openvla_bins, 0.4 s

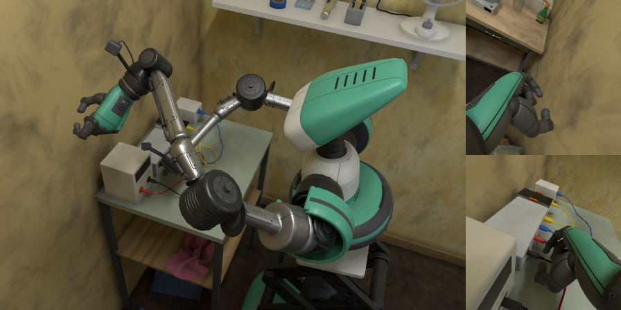R -229 45 1496, -38 52 77, 35 -69 64, 8, tips 17 31 106, 18 64 108, 7 44 72, -10 40 62, -21 40 55. L -354 -81 953, -88 14 45, 7 -91 42, 14, tips 17 -27 107, 17 -67 108, 6 -44 74, -10 -40 66, -22 -39 60. Base. Camera 1901, 6 -73 -68

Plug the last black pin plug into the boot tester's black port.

131 125 124 128 128 128 23 128 128 128 128 128 128 128 128 128 128 128 130 128 128 129 128 128 128 128 128 128 37 128 128 128 128 128 128 128 128 128 128 128 128 128 128 128 128 128 128
